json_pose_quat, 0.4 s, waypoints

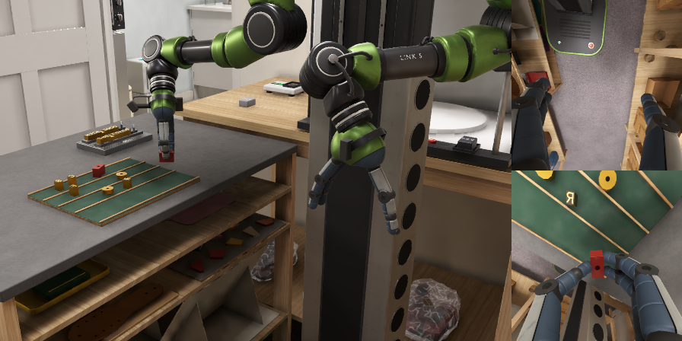R 148 -395 87, 0 0 -100, -66 -75 0, 13, tips 0 -14 145, 12 16 147, -12 15 147. L 224 190 138, 0 0 -100, 0 100 0, 126, tips 0 75 145, 12 -74 147, -12 -74 147. Base. Camera 955 643 533, -69 -63 -36, -68 74 0
{"right": {"position": [0.148, -0.395, 0.087], "rotation": [0.001, -0.936, 0.352, 0.001], "gripper": 0.013, "thumb": [0.000, -0.014, 0.145], "index": [0.012, 0.016, 0.147], "middle": [-0.012, 0.015, 0.147]}, "left": {"position": [0.224, 0.190, 0.138], "rotation": [0.001, 0.002, 1.000, -0.002], "gripper": 0.126, "thumb": [0.000, 0.075, 0.145], "index": [0.012, -0.074, 0.147], "middle": [-0.012, -0.074, 0.147]}, "base": [0.000, 0.000, 0.000]}

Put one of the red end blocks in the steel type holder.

{"right": {"position": [0.094, -0.514, 0.096], "rotation": [0.002, -0.731, 0.682, 0.000], "gripper": 0.000, "thumb": [0.000, -0.001, 0.139], "index": [0.012, 0.005, 0.142], "middle": [-0.012, 0.004, 0.142]}, "base": [0.000, 0.000, 0.001]}
